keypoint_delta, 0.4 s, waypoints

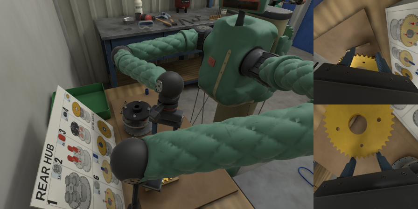R 19 521 435, -9 96 -27, -95 -1 31, 61. L -36 519 268, 9 96 26, -95 0 31, 60. Camera 616, -1 63 77, 100 1 0

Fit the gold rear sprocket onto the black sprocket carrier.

R463446572505498504509500487 L487447570497499496492499513
